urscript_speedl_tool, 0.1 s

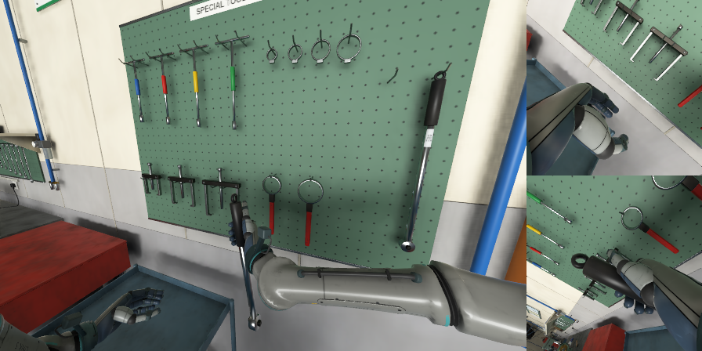R -111 230 440, -93 -12 35, 35 4 94, 0, tips 66 96 78, 21 45 88, 5 36 81, -11 34 76, -28 42 73. L -310 471 422, 90 25 36, 38 -1 -93, 42, tips 15 -19 122, 21 -76 123, 4 -76 123, -13 -76 119, -28 -78 107. Camera 1553, 0 21 98, 100 0 0

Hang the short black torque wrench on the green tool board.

speedl(in_tool([0.115, 0.096, -0.193, -0.52, -0.02, -0.05]), a=5) # right
rq_move(255) # right
set_thumb([0.000, 0.000, 0.000]) # right
set_index([0.000, 0.000, 0.000]) # right
set_middle([0.000, 0.000, 0.000]) # right
set_ring([0.000, 0.000, 0.000]) # right
set_little([0.000, 0.000, 0.000]) # right
speedl(in_tool([0.000, 0.000, 0.000, 0.00, 0.00, 0.00]), a=5) # left
rq_move(140) # left
set_thumb([0.000, 0.000, 0.000]) # left
set_index([0.000, 0.000, 0.000]) # left
set_middle([0.000, 0.000, 0.000]) # left
set_ring([0.000, 0.000, 0.000]) # left
set_little([0.000, 0.000, 0.000]) # left
